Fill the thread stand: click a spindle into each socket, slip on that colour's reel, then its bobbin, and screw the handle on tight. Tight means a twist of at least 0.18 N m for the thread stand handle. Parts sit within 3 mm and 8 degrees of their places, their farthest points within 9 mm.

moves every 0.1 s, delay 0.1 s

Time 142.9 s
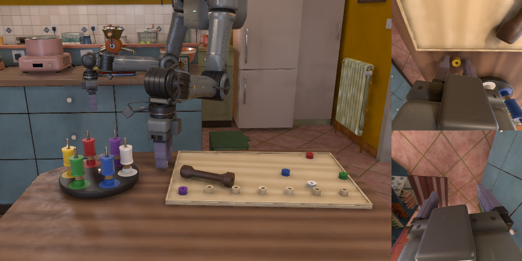C518 R381603660500600500472500596094e468556682 L479594469500600500476500403027e516557550

hold
hold
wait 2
L500489499498499501500
L498475498495500502500e499501503
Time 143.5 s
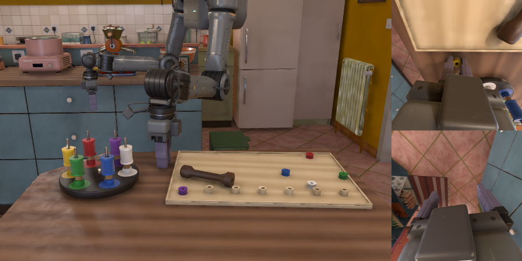C518 R381603660500600500472500596094e468556682 L479593469500600500476500403020e516557550

L494462496491500504500e498501503
L489454493488500505500e497500501
L481453489487500506500
L473456485488500507500
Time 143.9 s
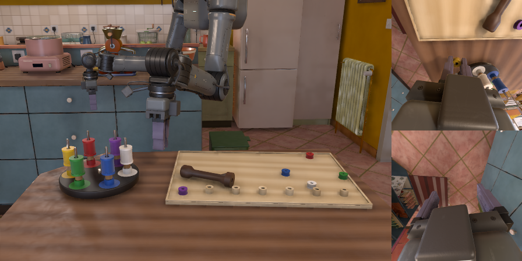C518 R381603660500600500472500596094e468556682 L475576467493599485477483404020e514557550

L464466482493500505500
L457476481499500503500
L453485481504500500500
L452490481506501498500
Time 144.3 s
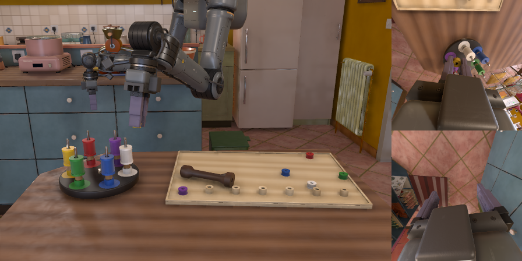C518 R381603660500600500472500596094e468556682 L461563460487596477478475406020e508553542

L452492481507501497500
L452494481508500497500
L453498481509500496500
L457502483509500495500
